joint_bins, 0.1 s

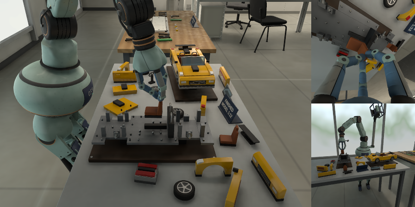R joints 50 26 93 21 48 -60, 387 -401 191, 23 -1 -97, 97 -5 23, 6, tips 0 -2 143, 14 7 145, -15 7 144. Torso joints 278. Base. Camera 396 -1085 550, -2 87 -49, 100 2 0

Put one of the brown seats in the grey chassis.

129 131 125 129 129 123 0 128 127 129 128 128 128 128 128 128 128 128 128 128
